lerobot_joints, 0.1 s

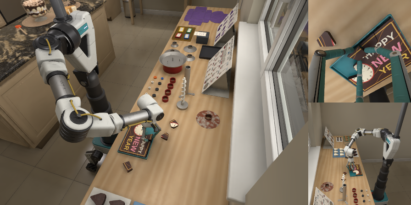R joints 72 47 -103 98 -105 68 36, 430 -176 39, -5 0 -100, -94 -34 4, 33, tips 0 -24 199, 19 10 199, -21 12 199. Torso joints 468. Base. Camera 703 -763 1002, -25 65 -72, 95 31 -5
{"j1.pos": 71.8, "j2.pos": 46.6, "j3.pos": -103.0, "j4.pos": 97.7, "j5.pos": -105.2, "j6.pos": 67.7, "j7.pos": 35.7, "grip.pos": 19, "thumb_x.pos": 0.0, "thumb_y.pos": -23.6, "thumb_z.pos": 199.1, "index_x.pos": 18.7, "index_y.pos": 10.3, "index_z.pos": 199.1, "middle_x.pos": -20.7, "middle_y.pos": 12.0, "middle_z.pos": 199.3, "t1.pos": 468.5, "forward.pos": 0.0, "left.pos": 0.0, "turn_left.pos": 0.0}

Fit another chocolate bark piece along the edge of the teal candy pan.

{"j1.pos": 71.6, "j2.pos": 43.3, "j3.pos": -103.3, "j4.pos": 93.2, "j5.pos": -102.6, "j6.pos": 70.8, "j7.pos": 34.1, "grip.pos": 10, "thumb_x.pos": 0.0, "thumb_y.pos": -19.3, "thumb_z.pos": 198.0, "index_x.pos": 17.0, "index_y.pos": 9.3, "index_z.pos": 198.7, "middle_x.pos": -15.7, "middle_y.pos": 6.2, "middle_z.pos": 197.4, "t1.pos": 468.5, "forward.pos": 0.0, "left.pos": 0.1, "turn_left.pos": 0.0}
